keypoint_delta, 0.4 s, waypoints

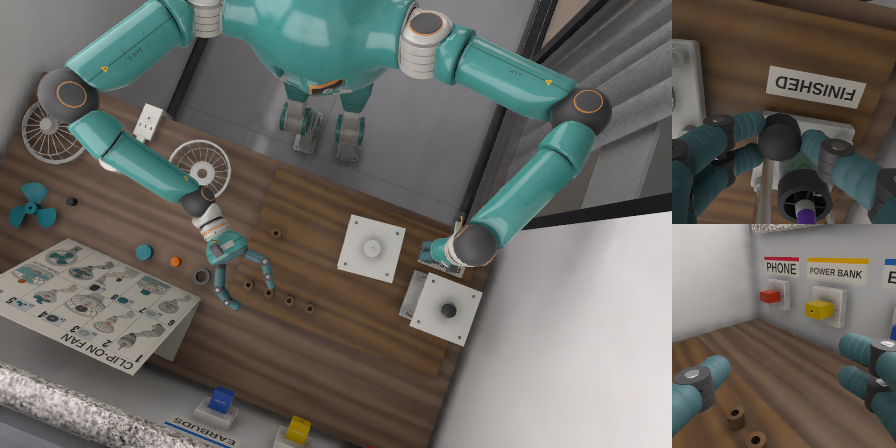R -182 911 -85, 50 7 -86, -86 -1 -51, 69, tips 0 -44 145, 12 43 147, -12 43 146. L 238 938 -7, -1 100 -9, 97 -2 -23, 22, tips 0 19 146, 12 -20 147, -12 -20 146. Base. Camera 1086, 0 100 7, 100 0 0

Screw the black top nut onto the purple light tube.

R500500500504500502496500498t500501500i500501500m500501500 L425416522492500512519499491t500497499i500504499m500502499 B500500500
